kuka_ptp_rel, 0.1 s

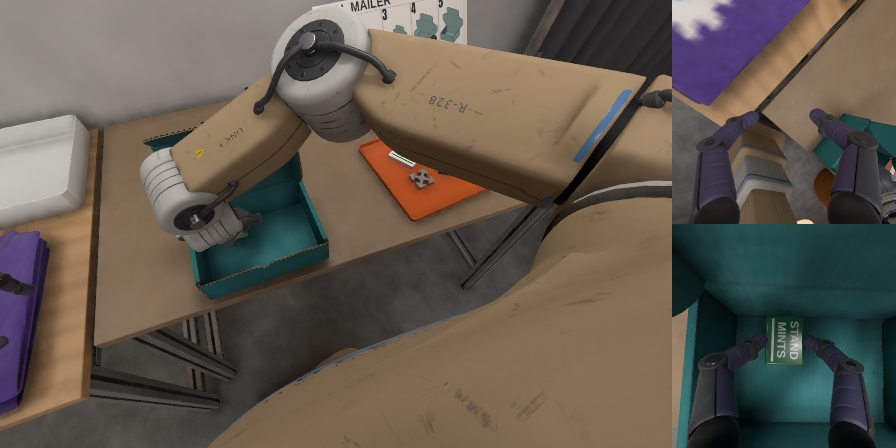R joints 87 -13 -121 72 -66 -25 -79, 473 -56 45, 50 -12 -86, -22 -98 1, 39, tips 0 -27 145, 0 29 146. L joints 109 49 -122 116 -49 -11 -81, 441 270 147, 37 -19 -91, 52 -77 38, 60, tips 0 39 146, 0 -38 146. Torso joints 534. Base. Head -34 57. Camera 78 -37 589, 44 -31 -84, -56 -83 0

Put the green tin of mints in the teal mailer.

R: PTP_REL {A1 -1.61, A2 0.28, A3 0.49, A4 -1.22, A5 0.52, A6 -1.21, A7 -1.43}
R: GRIP(24.1)
L: PTP_REL {A1 -0.23, A2 -0.03, A3 -0.06, A4 -0.09, A5 0.19, A6 -0.15, A7 -0.12}
L: GRIP(60.0)
SET_torso({t1 1.4})
